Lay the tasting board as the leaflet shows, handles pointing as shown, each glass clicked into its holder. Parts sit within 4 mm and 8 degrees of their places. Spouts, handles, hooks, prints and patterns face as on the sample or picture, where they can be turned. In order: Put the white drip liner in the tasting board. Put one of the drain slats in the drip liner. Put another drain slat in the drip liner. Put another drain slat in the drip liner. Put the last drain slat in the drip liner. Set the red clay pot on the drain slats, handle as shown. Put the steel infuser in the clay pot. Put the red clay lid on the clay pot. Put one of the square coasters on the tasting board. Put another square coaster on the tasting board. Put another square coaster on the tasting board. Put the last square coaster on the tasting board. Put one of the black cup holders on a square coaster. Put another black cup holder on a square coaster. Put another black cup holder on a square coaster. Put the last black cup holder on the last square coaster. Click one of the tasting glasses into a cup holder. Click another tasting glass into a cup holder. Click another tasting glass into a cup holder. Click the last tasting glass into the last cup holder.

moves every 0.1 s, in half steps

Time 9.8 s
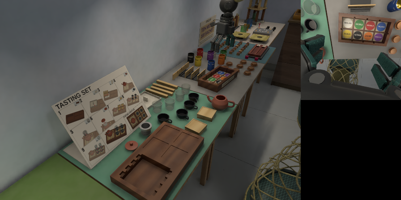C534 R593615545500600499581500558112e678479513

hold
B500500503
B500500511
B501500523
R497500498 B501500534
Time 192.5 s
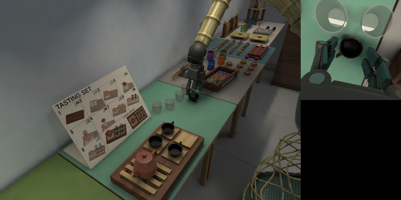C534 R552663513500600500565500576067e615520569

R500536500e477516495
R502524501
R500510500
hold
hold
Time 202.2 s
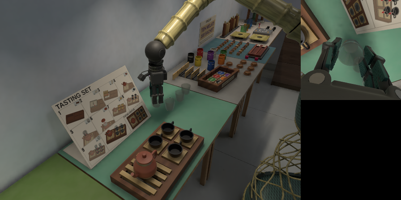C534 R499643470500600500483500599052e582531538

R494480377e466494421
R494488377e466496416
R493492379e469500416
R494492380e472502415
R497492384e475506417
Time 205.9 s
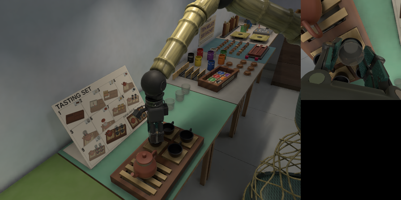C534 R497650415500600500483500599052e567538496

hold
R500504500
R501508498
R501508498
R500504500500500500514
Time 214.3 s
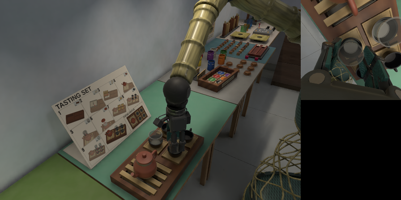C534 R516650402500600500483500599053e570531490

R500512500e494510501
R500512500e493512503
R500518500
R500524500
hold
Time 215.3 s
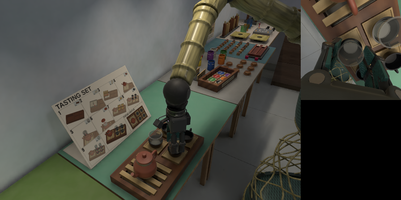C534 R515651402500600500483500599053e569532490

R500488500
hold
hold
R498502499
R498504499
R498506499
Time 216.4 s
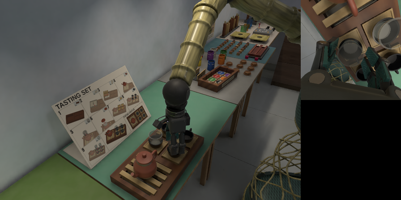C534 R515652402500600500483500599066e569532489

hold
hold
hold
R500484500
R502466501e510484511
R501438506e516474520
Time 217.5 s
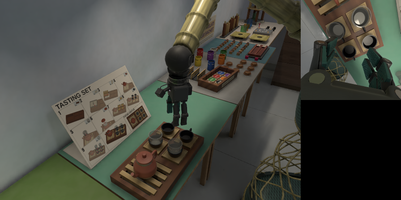C534 R518629420499600500480500598071e578519506

R521510623501492498500e534494603
R519522625501492498500e533502600
R521528623501490498500e532510597
R521528623501490498500e537512598
R522528621501490498500e541514595
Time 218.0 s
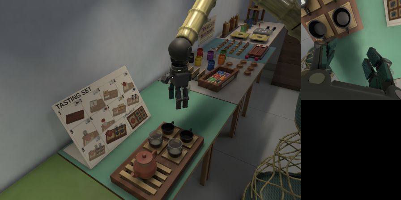C534 R523635453500600500471500596071e588520534

R522528621501490498500e543516592
R522526624501490498500e547518593
R521526623500492500500e549522589
R521526623502492501500e554522585
R520528620503492499500e555524581
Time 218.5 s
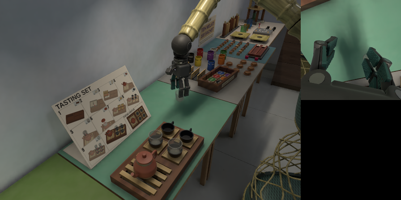C534 R529643487500600499463500593071e601526559

R520528613501492498500e553526572
R519530607501494498500e553528570
R517532592502496501500e543524554
R513532572502496501500e530522538
R507530540e514520523
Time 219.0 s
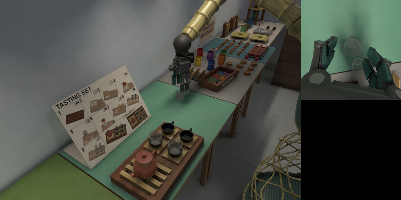C534 R533651512500600499458500591071e614533576

R503524514e497512505
R500514500
hold
hold
hold
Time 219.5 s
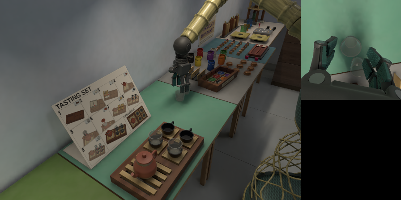C534 R533654512500600500458500591071e613535577

R498518499
R497536498
R498542499
R501538498e486520500
R501524498
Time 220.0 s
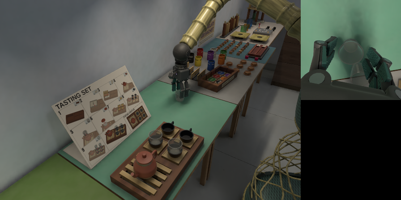C534 R532663512500600500458500591071e610538576

R500510500
hold
R500500500500500500472
hold
hold
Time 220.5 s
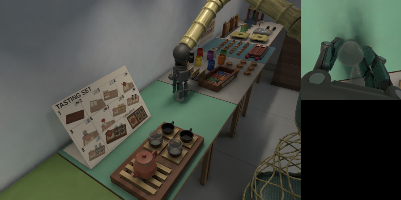C534 R532663512500600500458500591052e609539576

hold
hold
hold
R501484498
R500470493
R491458466
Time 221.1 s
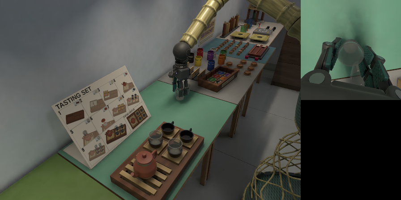C534 R532659511500600500459500591052e610537576

R482456436e473478464
R472460411e458478447
R469466397e447480435
R467468388e442480427
R468470384e443482423
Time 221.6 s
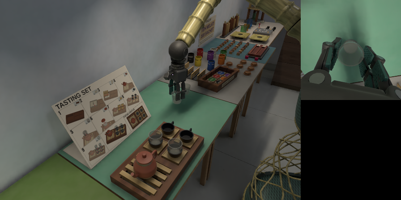C534 R525649485500600500459500591052e599531561

R467472381e443486418
R466472383e447488416
R465472385e450490415
R468474384e453494415
R468476387e457498415
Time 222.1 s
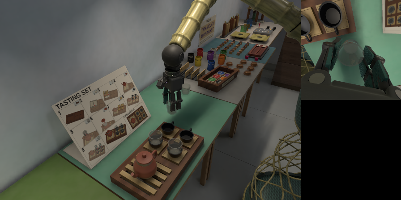C534 R516642454500600500458500591052e584528537

R470480395e461502420
R475490413e468506432
R481498430e472508444
R488508456
R493514481
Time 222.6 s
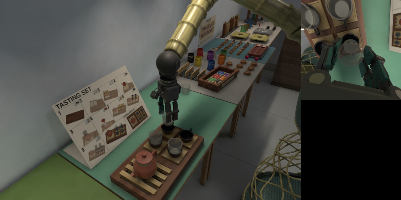C534 R511641435500600500458500591052e576529520

R500514496
R500508500
hold
hold
hold
hold
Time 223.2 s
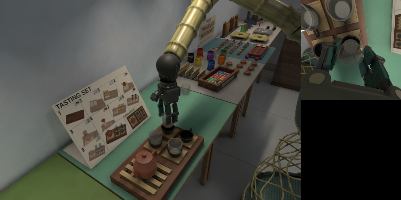C534 R511643435500600500458500591052e575530519

hold
R500506500
R500512500
R500520500
R501522498
R501522498
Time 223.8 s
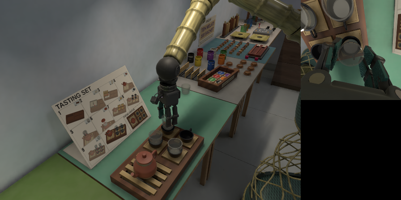C534 R510647435500600500458500591052e574532519

R500520500
R500518500e494514501
R500514500
R500512500
R501510498
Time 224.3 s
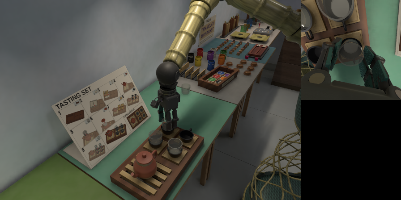C534 R510651435500600500458500591052e573534518

R501516498
R501522498
hold
R502520501
hold
hold
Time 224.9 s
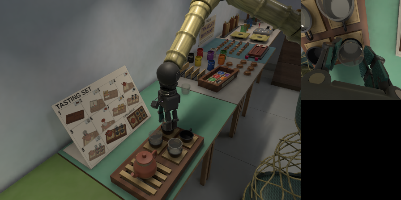C534 R510651435500600500459500591052e573534518

R502510501
R502500501
R502492501
R501488498
R501488498
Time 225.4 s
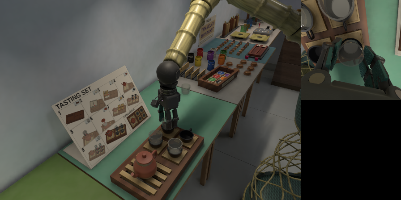C534 R511650435500600500458500591052e573533518

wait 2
R500500500
hold
R500504500e497508505
R500510500
R500510500
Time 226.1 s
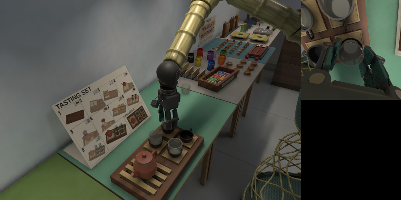C534 R511651435500600500458500591052e573534519

R501504498500500500514
R501500498
hold
hold
hold
hold
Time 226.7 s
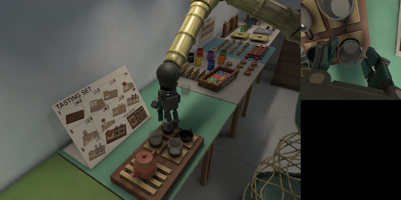C534 R511651435500600500458500591066e573534518

R500484500
R500466500
R503440507e519472515
R509426520e529466528
R517430554500504500500e542462553
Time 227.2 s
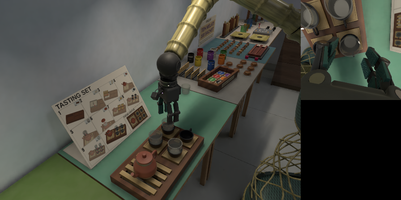C534 R511640436500600500458500591066e577528522

R530448586500506500505e551466576
R536474607500508500500e557476589
R539500616501508498500e554490590
R541518617501510498500e554498590
R541522617501510498500e556502586
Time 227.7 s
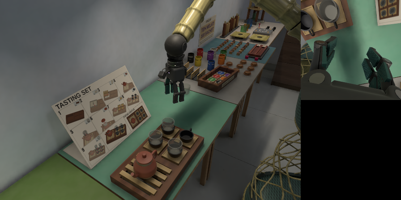C534 R520635464499600500465500594071e592523545

R543524618501510498500e558506583
R541524617501510498500e561508582
R540524614500512500500e564512582
R540524614500512500500e566516578
R541524617501510498500e572518577
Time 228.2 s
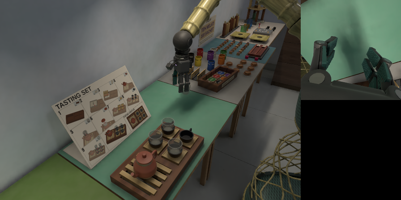C534 R531641496499600499475500597071e609526568

R541524617501510498500e570522572
R538526610501508498500e569524566
R536526602503508499500e565526558
R531530589503506499500
R524530570
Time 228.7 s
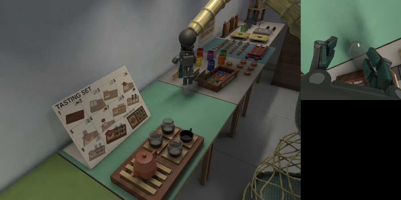C534 R541649525500600499482501598071e627533585

R513528539501502498500
R506524513
R500514500
R499504497502500501500
hold
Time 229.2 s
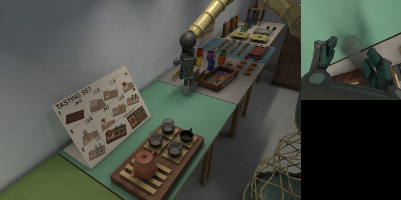C534 R543654530501600500483500599071e629535588

hold
R499518497e492512502
R499536497e484518502
R500542500e482518498
R500536500e485514497
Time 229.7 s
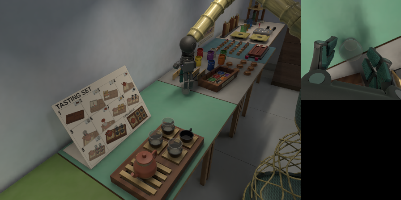C534 R543660530500600500483500599071e626538587

R501522498
R501510498
hold
hold
R500498500500500500472
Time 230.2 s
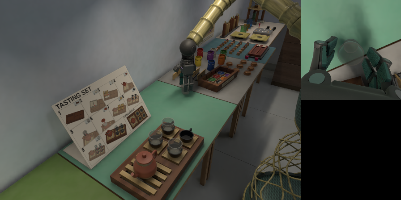C534 R543663530500600500483500599071e625539587

hold
hold
hold
hold
hold
R499486497
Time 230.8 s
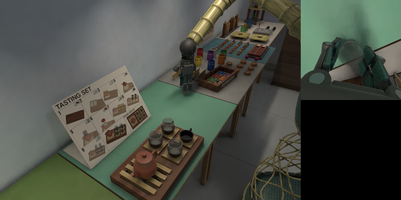C534 R543663530500600500483500599053e625539587

R498472492
R495460463
R491458432e474472471
R487464406e454470456
R485472390e442470443
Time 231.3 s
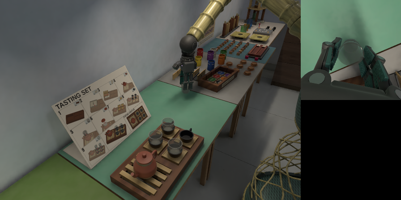C534 R541654517500600500483500599053e620533581

R485476383e438470434
R484476380e437472428
R484478378e436474425
R482478377e437478421
R482478377e441480419
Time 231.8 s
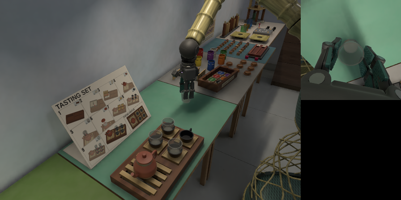C534 R537648485500600501483499599053e603525560

R484478378e444484416
R484478378e447486416
R484478378e449488412
R484478378e453490410
R483480379e456492410
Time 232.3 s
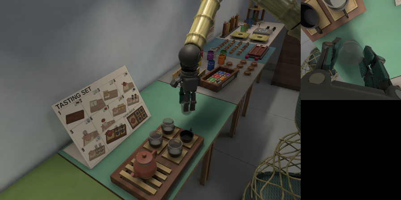C534 R533642452500600501483499599053e589521536

R483482382e459496412
R485486388e464500415
R487496406e470506428
R490502427e475508443
R494510458
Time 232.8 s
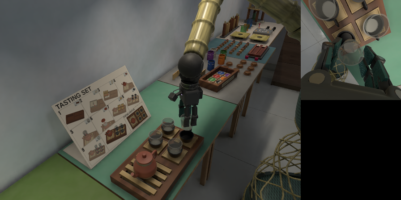C534 R529640424501600501483500599053e579521515

R498514482
R499514497
R500508500
hold
hold
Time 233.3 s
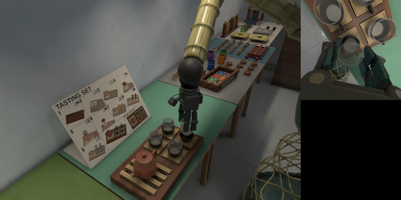C534 R529643422500600500483500599053e578522512

hold
R500506500
R499512497
R499520497
R500524500
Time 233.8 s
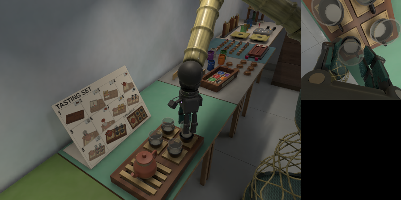C534 R529645421500600500483500599053e577523511

R499524502e491514499
R500522500e493514500
R500518500e494510498
R500512500e497506498
R500510500e497504498
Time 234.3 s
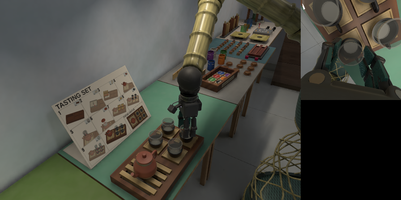C534 R529651422500600500483500599053e575526510

R500512500e495506497
R500518500e495508497
R500522500e493510496
R502522501e495510497
Re495510497
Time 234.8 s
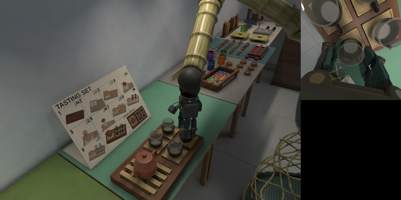C534 R529651422500600500484500599053e575526510

hold
hold
R500508500
R500500500
R500492500
R502486501
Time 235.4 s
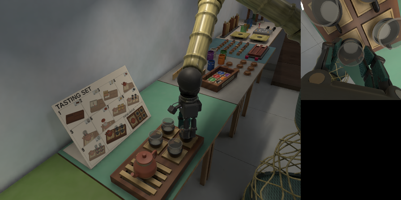C534 R529651422500600500483500599052e575526510

hold
hold
hold
hold
R501504498
